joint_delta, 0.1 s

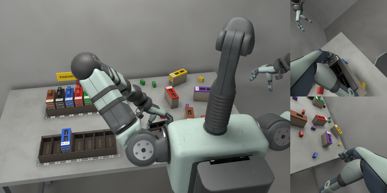R joints 152 81 48 106 68 -16 -89, 452 -381 1072, 0 0 -100, 87 49 0, 81, tips 13 -10 103, 18 89 104, 3 90 105, -11 90 102. L joints 142 31 18 129 -4 -24 -81, 340 101 980, -20 -3 -98, -11 99 -1, 81, tips 13 15 101, 18 -94 101, 3 -94 104, -10 -94 99. Torso joints 755. Base. Camera -503 283 1873, 76 -11 -64, -15 -99 0

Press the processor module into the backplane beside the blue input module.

R499499500499499500500500 L534510420424510309331500t497476504i499520505m500514502r500504502 B500500500
